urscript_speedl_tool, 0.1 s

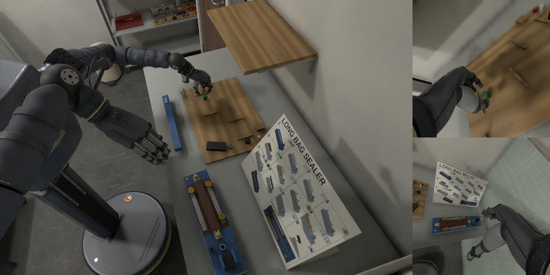R -192 493 348, 0 100 0, 95 0 -30, 96, tips 15 -12 123, 21 106 124, 4 106 125, -13 107 122, -28 104 102. L -81 859 919, -2 100 -1, -97 -2 -24, 20, tips 15 -23 125, 15 -71 125, 6 -43 74, -10 -40 66, -22 -39 60. Camera 931, -6 80 60, 100 8 0

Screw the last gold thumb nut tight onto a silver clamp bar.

speedl(in_tool([0.000, 0.000, 0.000, 0.00, 0.00, 0.00]), a=5) # right
rq_move(0) # right
set_thumb([0.000, 0.000, 0.000]) # right
set_index([0.000, 0.000, 0.000]) # right
set_middle([0.000, 0.000, 0.000]) # right
set_ring([0.000, 0.000, 0.000]) # right
set_little([0.000, 0.000, 0.000]) # right
speedl(in_tool([-0.161, -0.040, 0.034, 0.03, 0.03, -0.20]), a=5) # left
rq_move(203) # left
set_thumb([0.000, 0.000, 0.000]) # left
set_index([0.000, 0.000, 0.000]) # left
set_middle([0.000, 0.000, 0.000]) # left
set_ring([0.000, 0.000, 0.000]) # left
set_little([0.000, 0.000, 0.000]) # left
